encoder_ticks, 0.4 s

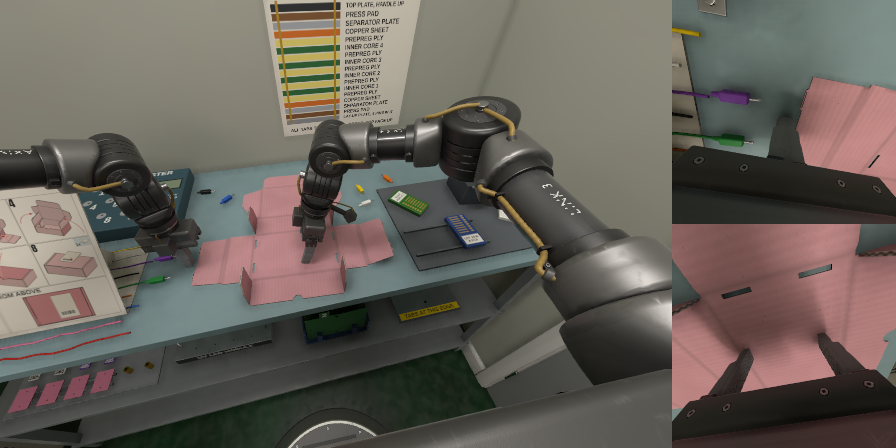R joints 93 9 -103 83 -63 7 79, 552 -7 17, 1 26 -97, -100 4 0, 90. L joints 105 31 -125 93 -63 13 -31, 549 284 13, -4 -2 -100, -2 -100 2, 0. Torso joints 703. Base. Head -10 47. Camera 126 -14 539, 67 -12 -73, -17 -98 0
3104,2148,873,2998,1334,2133,2943,90,3237,2403,630,3106,1336,2201,1698,0,703,0,0,2048,1934,2583

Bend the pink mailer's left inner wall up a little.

3094,2144,867,2990,1342,2127,2936,90,3232,2418,650,3141,1351,2159,1722,0,702,0,0,2048,1934,2583
